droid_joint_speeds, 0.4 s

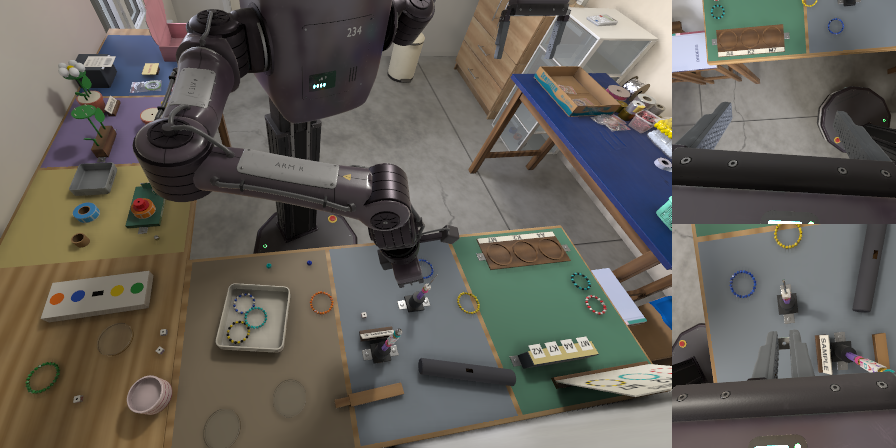R joints 90 31 -93 90 -63 5 -98, 551 -26 198, 14 37 -92, 93 -37 -1, 11. L joints 62 137 -26 128 -78 48 -100, 285 422 456, 41 -14 -90, -48 -88 -8, 110. Torso joints 777. Base. Camera 705 -348 794, -46 33 -82, 48 87 8

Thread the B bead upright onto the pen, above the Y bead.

[0.03, -0.29, 0.00, -0.33, 0.01, 0.10, -0.13, 1.00, 0.00, 0.00, 0.01, 0.01, 0.00, 0.00, 0.01, 0.00, 0.000, 0.000, 0.000, 0.000]
